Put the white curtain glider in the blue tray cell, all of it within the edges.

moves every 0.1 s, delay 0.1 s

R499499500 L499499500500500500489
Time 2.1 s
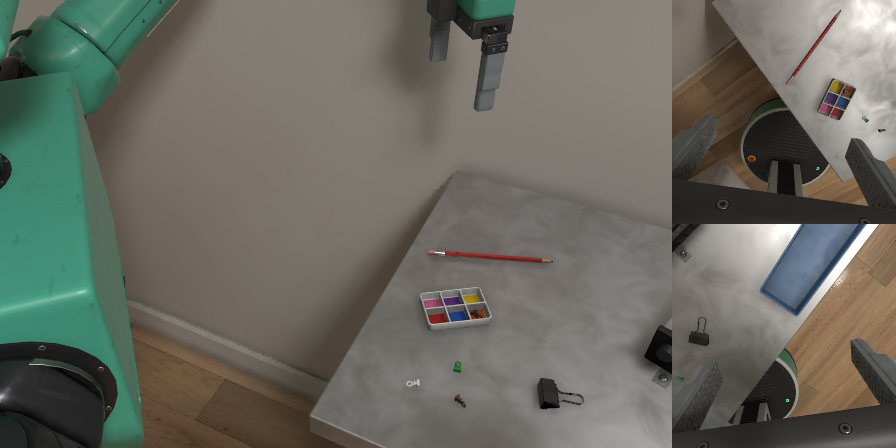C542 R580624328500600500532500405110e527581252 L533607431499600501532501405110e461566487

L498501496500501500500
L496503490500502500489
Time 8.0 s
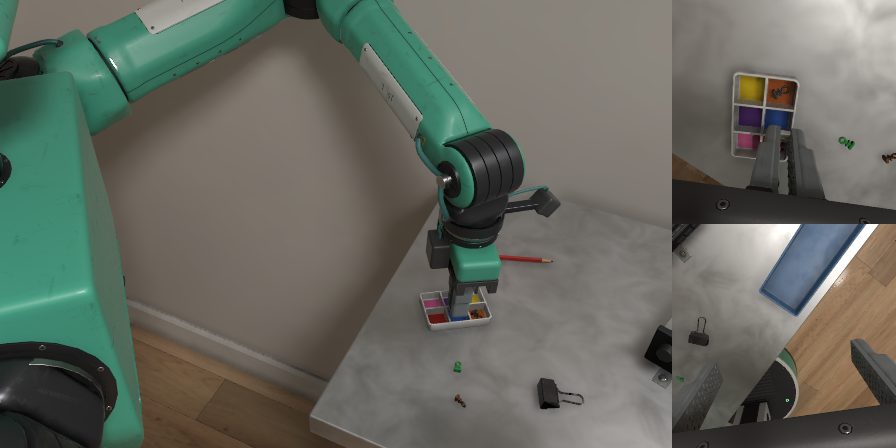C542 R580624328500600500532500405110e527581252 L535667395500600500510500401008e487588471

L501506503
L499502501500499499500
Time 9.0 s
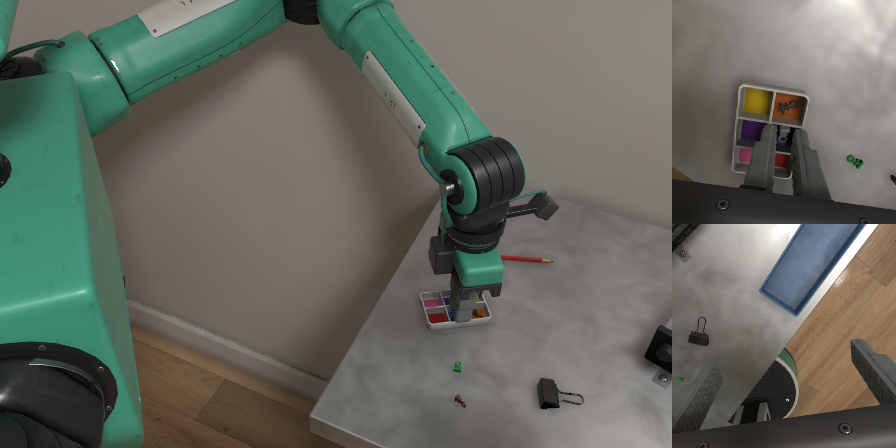C542 R580624328500600500532500405110e527581252 L536671396500600500514500401014e487590471

hold
L499499500500500500506
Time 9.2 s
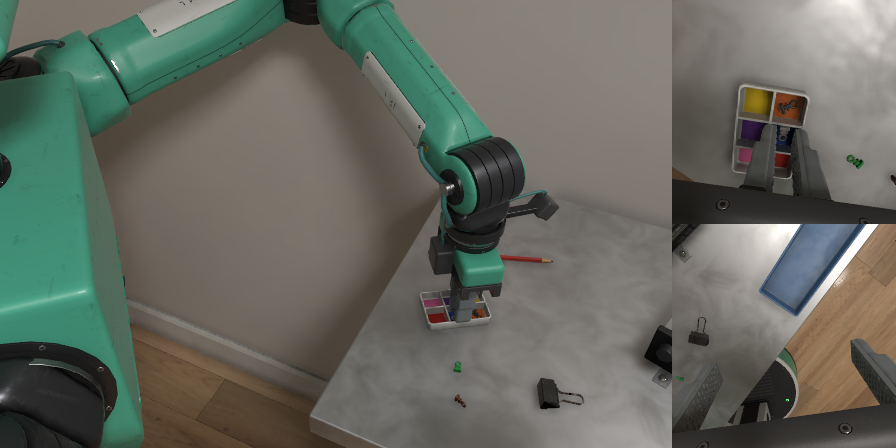C542 R580624328500600500532500405110e527581252 L536671396500600500514500401014e487590471

hold
hold
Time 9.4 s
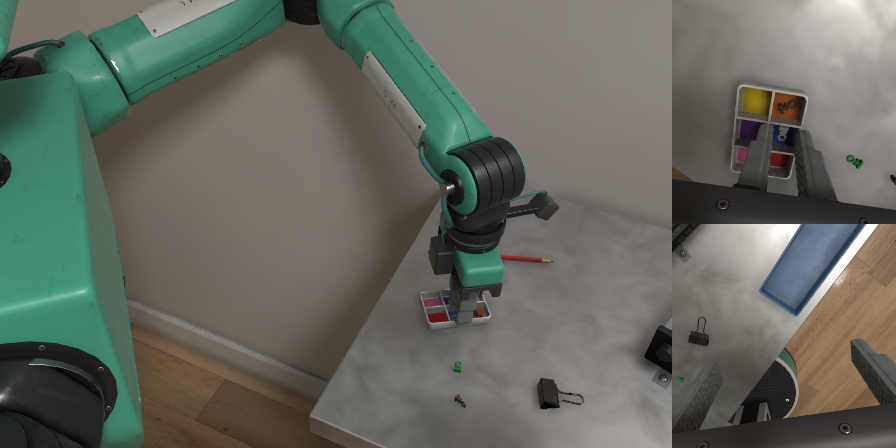C542 R580624328500600500532500405110e527581252 L536671396500600500514500401020e487590471

hold
L498495501
L498489501
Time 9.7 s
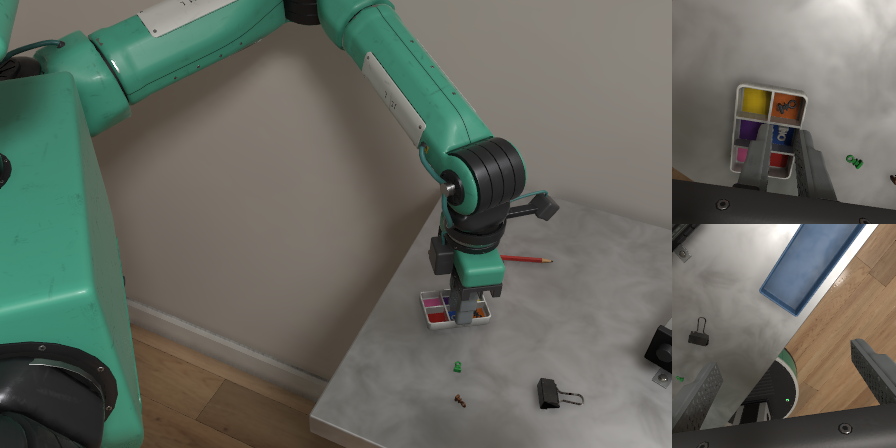C542 R580624328500600500532500405110e527581252 L536671396500600500514500401020e487590471

L499478500500500500508
L499467500
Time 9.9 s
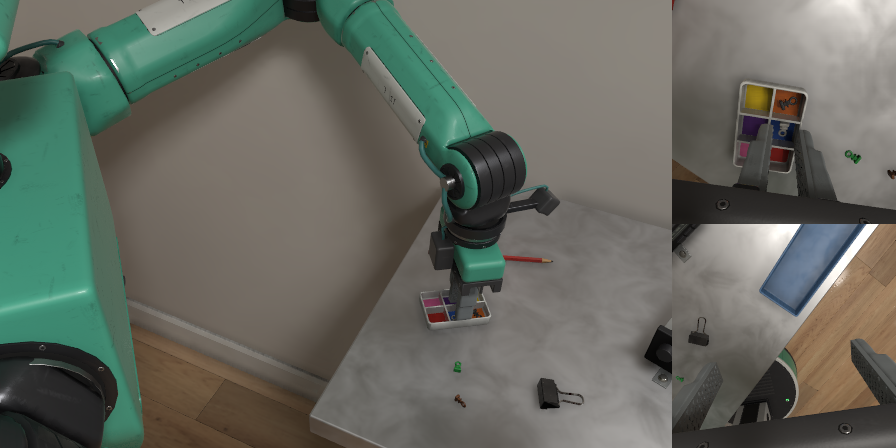C542 R580624328500600500532500405110e527581252 L536668396500600500514500401021e487589471

L499462500500500500508
L498465501e495484499
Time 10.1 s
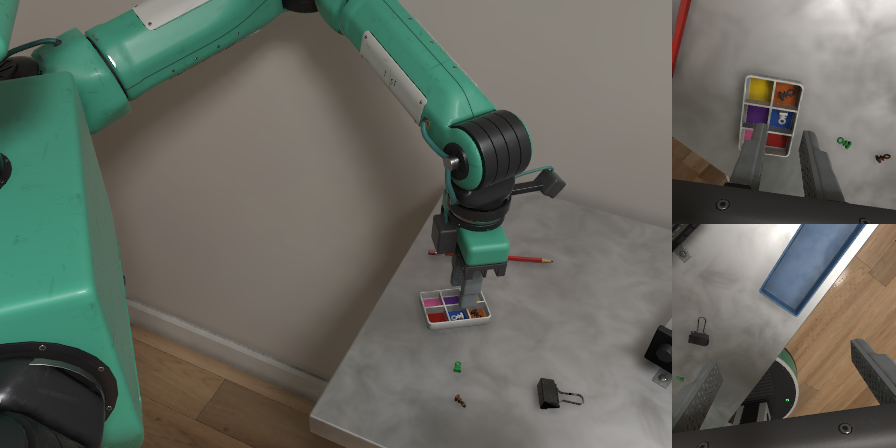C542 R580624328500600500532500405110e527581252 L536660396500600500514500401036e486586472

L498472501500500500508e496486498
L499481501
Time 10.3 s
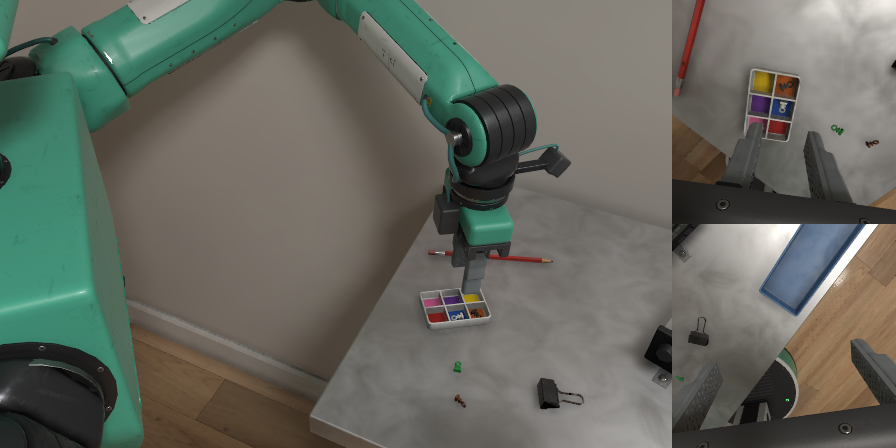C542 R580624328500600500532500405110e527582252 L536652396500600500514500401044e484581472

L499490501
L499496501
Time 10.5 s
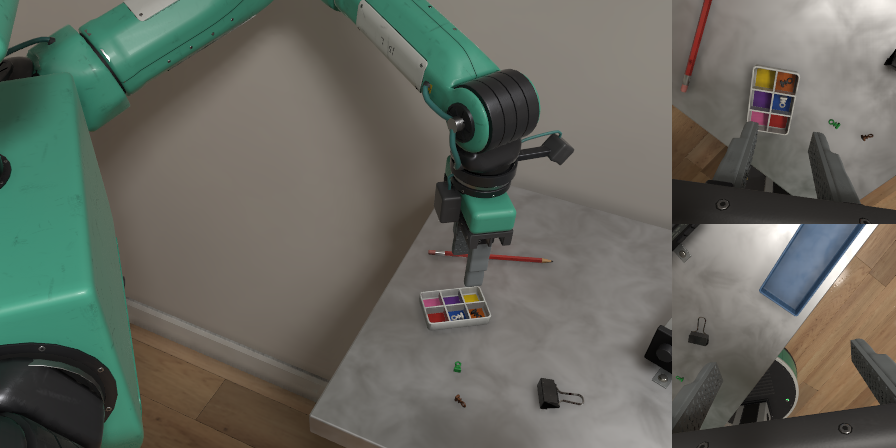C542 R580624328500600500532500405110e527581252 L536650396500600500514500401044e483580472

hold
L499499500
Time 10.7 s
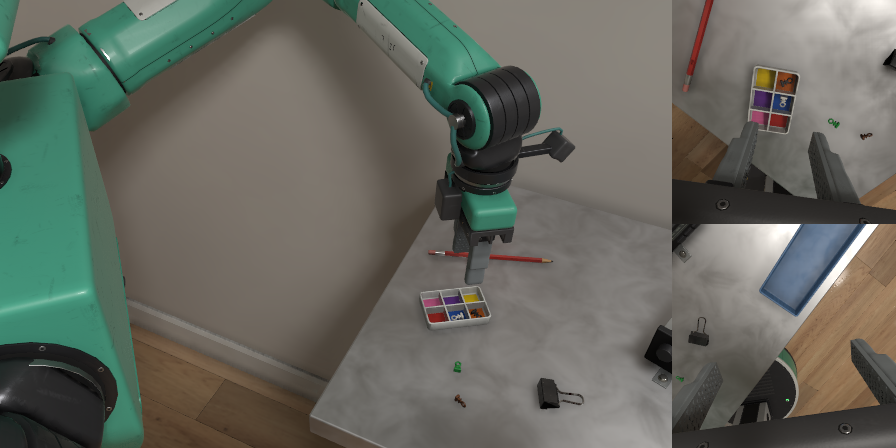C542 R580624328500600500532500405110e527581252 L536649396500600500514500401044e483580472

hold
hold
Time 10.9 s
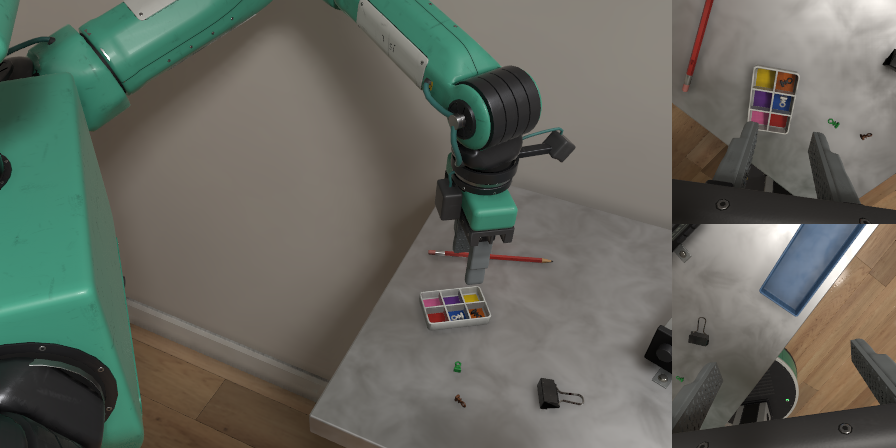C542 R580624328500600500532500405110e527581252 L536649396500600500514500401044e483580471

hold
hold
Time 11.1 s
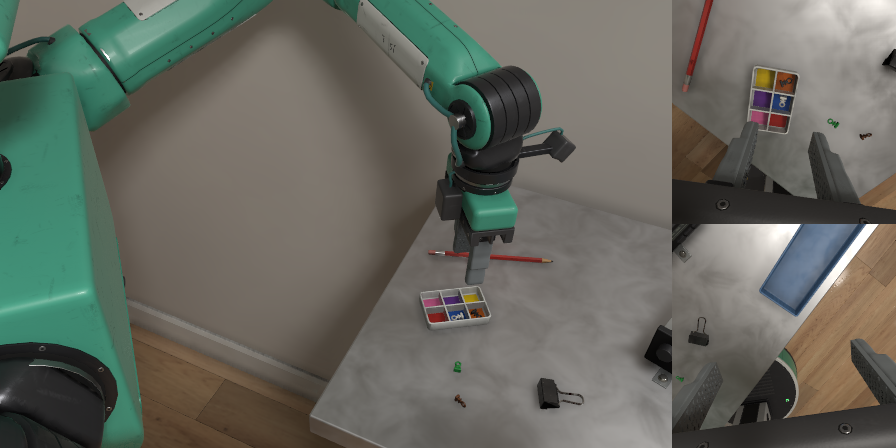C542 R580624328500600500532500405110e527581252 L536649396500600500514500401044e483580471

hold
hold
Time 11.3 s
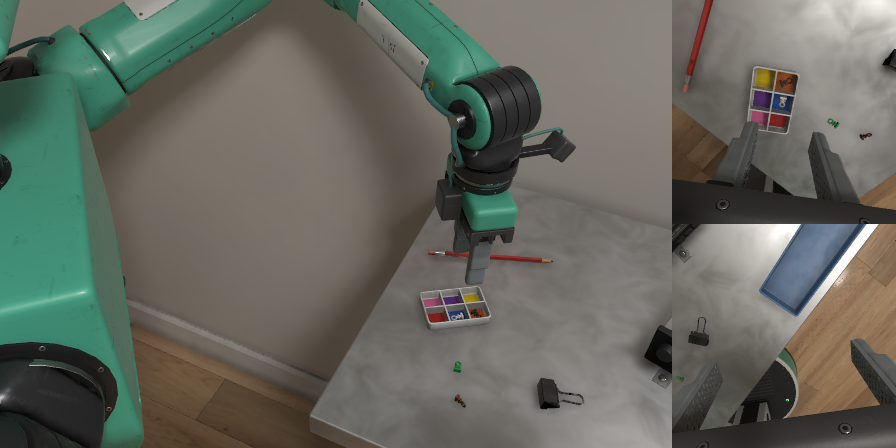C542 R580624328500600500532500405110e527581252 L536649396500600500514500401044e483580471

done
